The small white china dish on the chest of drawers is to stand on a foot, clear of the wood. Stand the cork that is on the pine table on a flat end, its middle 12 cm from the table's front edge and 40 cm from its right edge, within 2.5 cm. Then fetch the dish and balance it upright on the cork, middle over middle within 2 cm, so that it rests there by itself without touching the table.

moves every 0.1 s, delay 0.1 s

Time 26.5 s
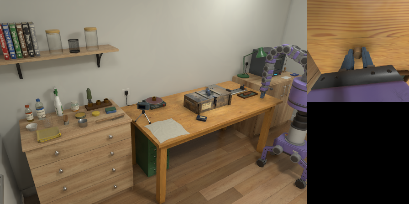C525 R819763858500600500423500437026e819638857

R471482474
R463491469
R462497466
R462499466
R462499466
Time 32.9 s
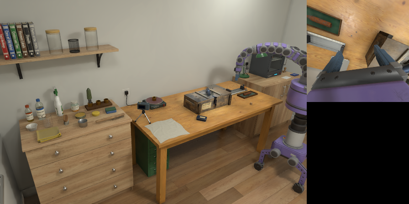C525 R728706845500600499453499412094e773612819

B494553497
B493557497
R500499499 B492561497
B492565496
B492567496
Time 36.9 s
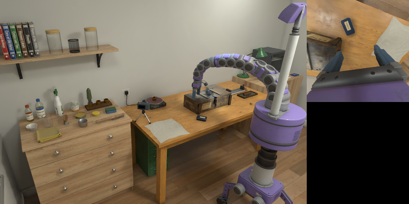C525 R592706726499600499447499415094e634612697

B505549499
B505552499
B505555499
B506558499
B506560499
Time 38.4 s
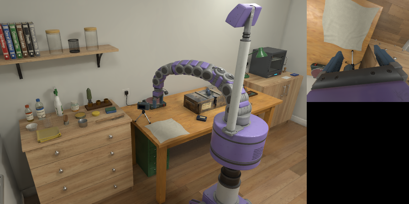C525 R500706676500600500446499416094e543612646

B508574498
B508574498
B508574498
B507574499
B507573499
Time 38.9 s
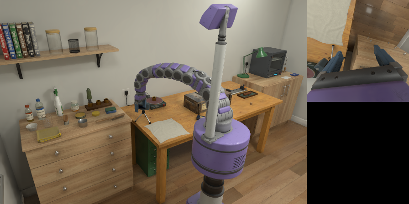C525 R461706655500600500445499417094e507612627

B507571498
B507570498
B507569499
B507568499
B507567498
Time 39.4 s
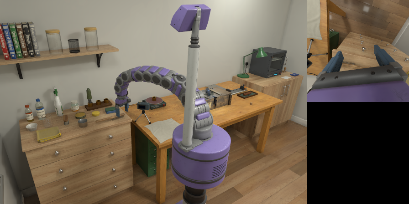C525 R430706639500600500444500417094e473612609

B507565498
B507562499
B506560499
B506558499
B506555499
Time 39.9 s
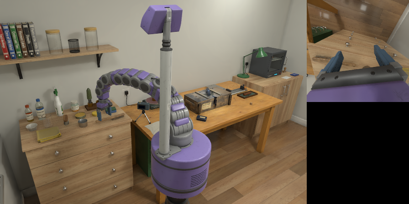C525 R400706623500600500444500417094e442612594

B505552499
B505549499
B505547499
B504544499
B504540499
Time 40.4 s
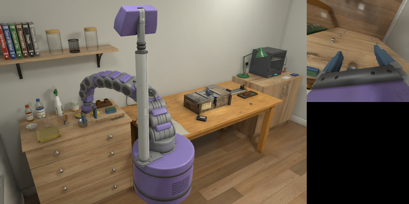C525 R374706610500600500444500417094e419612582

B504536499
B503533499
B503529499
B503526499
B502522500
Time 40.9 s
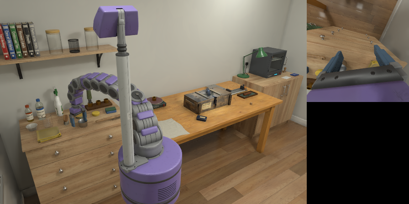C525 R361706604500600500443500418094e403612574

B501518500
B501514500
B501510500
B501506500
hold
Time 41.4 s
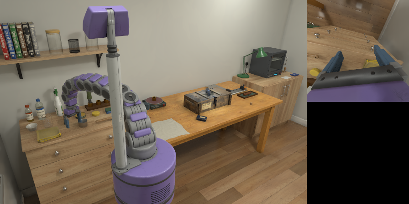C525 R355706600500600500443500418094e397612571

hold
hold
B502502500
B507506500
B514511499
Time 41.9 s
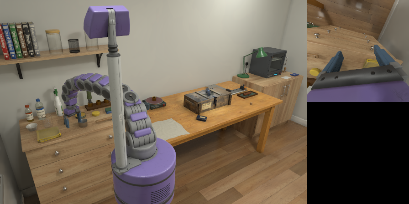C525 R353706602499600500443499418094e395612571

B521516498
B528521498
B534526498
B540530497
B545533497
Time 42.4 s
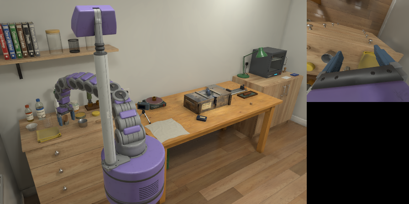C525 R332706611499600500443499418094e376612579

B549536497
B551538496
B553540496
B554540497
B554540497
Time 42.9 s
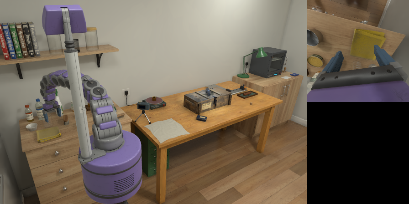C525 R303706624500600500442499419094e344612593

B553539496
B551538496
B548536497
B543533497
B538529497
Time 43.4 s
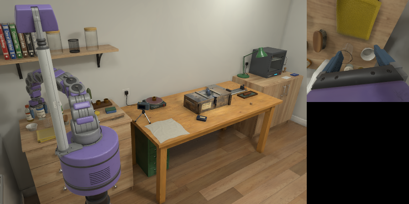C525 R272706638500600500441500420094e313612606

B533524498
B527519499
B519514499
B512509499
B505504499
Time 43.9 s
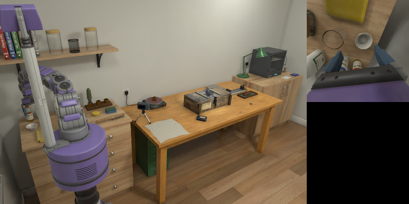C525 R258706645500600500440500420094e299611613

hold
hold
hold
hold
hold
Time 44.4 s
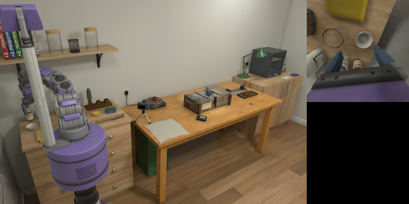C525 R258706646500600500440499420094e299612614

hold
hold
hold
R494507493
R488517487
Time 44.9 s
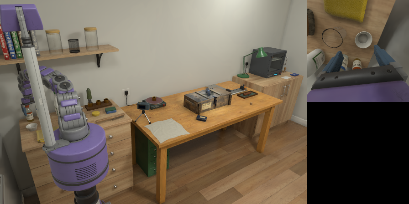C525 R257707644500600500440499420094e297613613

R488529488
R493537492
R498536496501500500500
R501531498
R502525499
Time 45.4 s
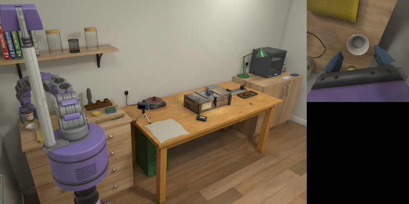C525 R253726640501600500440500420094e293628613

R501518501
R501508501
hold
R502498499
hold
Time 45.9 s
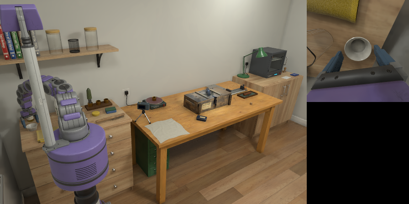C525 R253731641500600500440500420094e293632614

R502500499
R502508499
R502515499499500500500
R501516499
R501512499500500501481
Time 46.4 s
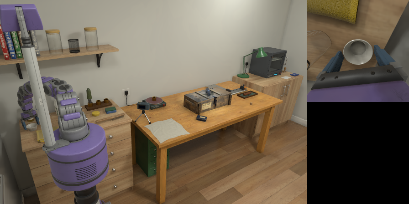C525 R253738640500600499440500420093e292637615

R501505499
R501500500
hold
hold
R501487500
R501475500500500500490
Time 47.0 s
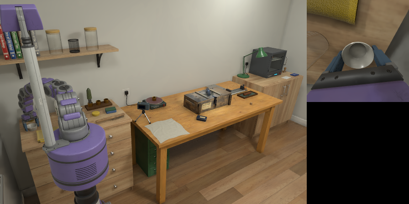C525 R253739640500600499440499420083e293636615

R502462499
R502455498
R502453499
R502456499
R501464499
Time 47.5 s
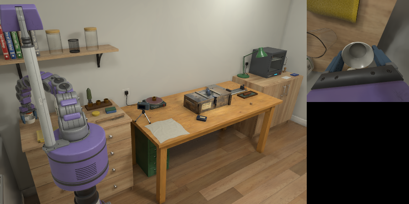C525 R253717640499600500440500420083e294619611

R501470499500500499500
R502483499
hold
hold
hold
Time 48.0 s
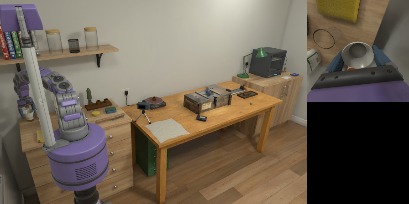C525 R253707640500600500440500420083e295614610

hold
B497497498
B493492494
B487486489
B482480485
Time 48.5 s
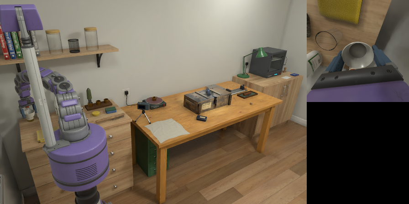C525 R261708642501600500438500422083e301613611

B477475481
B472471477
R502497500 B467467474
B463463471
B460460468
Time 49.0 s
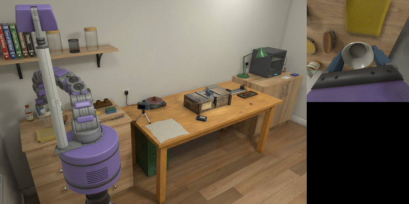C525 R293707647500600500431500427083e332613612

B457457465
B455454463
B453452462
B452451461
B451451460
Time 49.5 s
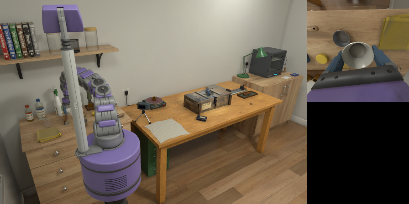C525 R345707649500600500422500438083e379613609

B451451460
B451451461
B452452462
B454454464
B457456466
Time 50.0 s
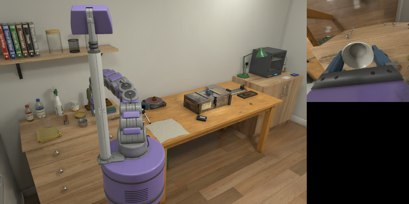C525 R405707641500600500413500451083e426614598

B460459467
B464463470
B468467474
B472471477
B477476481
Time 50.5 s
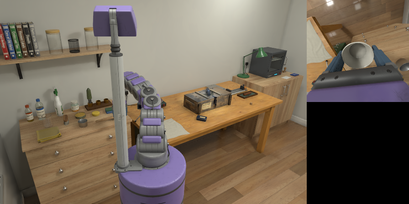C525 R442707631500600500408500461083e460614586

B482481485
B487486489
B492492493
hold
hold
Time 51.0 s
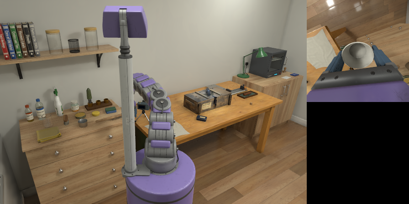C525 R452707628500600500407500463083e471614581

hold
hold
hold
hold
hold
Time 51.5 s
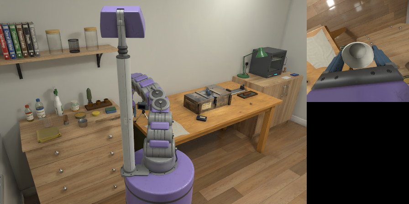C525 R451707628500600500407500463083e471614581

B501499500
B503496500
B505493500
B507490500
B509487499
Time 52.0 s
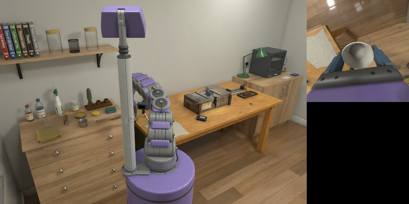C525 R454707630500600500407500463083e474613583

B510485499
B512483500
B514480500
B516477499
B518474499
